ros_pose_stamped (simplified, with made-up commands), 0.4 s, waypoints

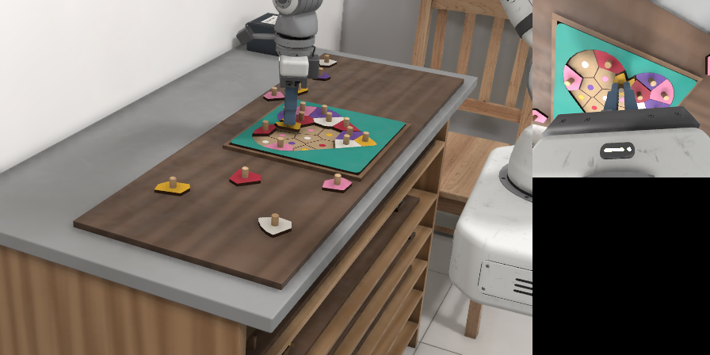R 539 -196 42, 0 0 -100, 39 -92 0, 9. Camera 41 1165 617, 33 -84 -44, -92 -39 4
pose: {position: {x: 0.5390, y: -0.1961, z: 0.0422}, orientation: {x: 0.980, y: 0.201, z: 0.002, w: 0.001}}
gripper: {position: 0.0092}

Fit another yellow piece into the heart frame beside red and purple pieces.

pose: {position: {x: 0.5417, y: -0.1989, z: 0.0387}, orientation: {x: 0.979, y: 0.205, z: 0.002, w: 0.001}}
gripper: {position: 0.0072}
